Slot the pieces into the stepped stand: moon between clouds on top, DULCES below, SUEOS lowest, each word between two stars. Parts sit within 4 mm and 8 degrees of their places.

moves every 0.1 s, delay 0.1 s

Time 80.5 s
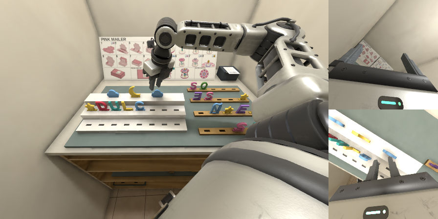C544 R491563355483596524583501556028e571515330 L415414300491514599581444515110e407469214 E462544

R539511514495542498500
R539512514494542499500
R539513514494542500500
R538514513494542500500
R537513512494542501500
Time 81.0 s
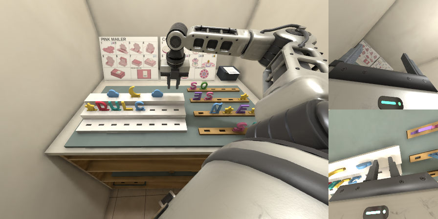C544 R512569362503598519598500481028e578519326 L416413300491514599581444515110e407469214 E462544

R537513512495541502500e513505492
R536514513496541503500e514505491
R536514513496542504500e514505490
R536514513496542505500
R534512513498541505500
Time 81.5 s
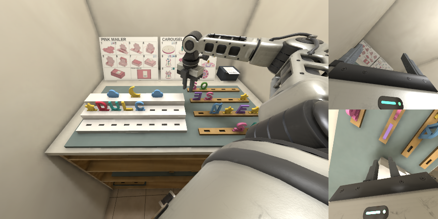C544 R531577369507600504557500418028e585522322 L415414300491514599581444515110e407469214 E462544

R532512512498539505500
R527510511499532504500
R519508508500523503500
R511504505500513501500
R504501502500505500500
